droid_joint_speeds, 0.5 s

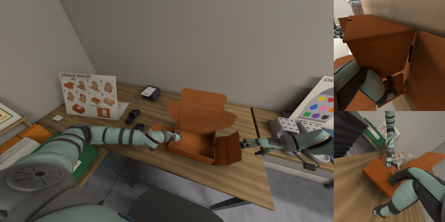R joints 83 70 -114 86 -16 60 45, 447 -242 926, -1 34 -94, -2 94 34, 63, tips 13 2 105, 18 77 106, 3 78 105. L joints 40 52 -68 113 12 -43 6, 468 115 854, 77 13 -62, -10 99 8, 0, tips 13 -30 91, 16 -41 92, 6 -39 51. Torso joints 294. Base. Camera 109 27 1424, 65 25 -71, 33 -94 -3

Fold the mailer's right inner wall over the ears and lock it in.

[-0.03, -0.15, 0.11, 0.13, 0.16, -0.27, 0.12, 0.24, -0.001, -0.012, -0.001, 0.000, 0.003, -0.003, 0.000, 0.002, 0.000, 0.00, 0.00, 0.00, 0.00, 0.00, 0.00, 0.00, 1.00, 0.000, 0.000, 0.000, 0.000, 0.000, 0.000, 0.000, 0.000, 0.000, 0.000, 0.000, 0.000, 0.000]
